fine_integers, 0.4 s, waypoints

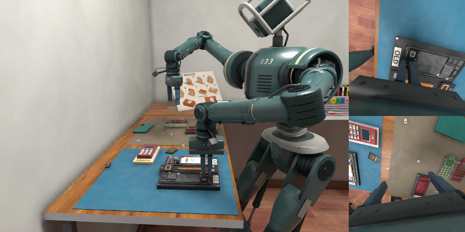R 362 -324 199, 1 0 -100, 0 -100 0, 110. L 409 151 33, 0 1 -100, 91 -42 0, 8. Base. Camera 756 898 429, -30 -92 -23, -95 32 -4
36179,-32396,19858,-31378,21,-118,11000,40867,15064,3287,-26420,-16916,-42,784,0,0,0

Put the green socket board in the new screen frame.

36180,-32396,19858,-31378,22,-118,11000,40754,14776,4715,-26426,-16917,-34,574,-1,12,0
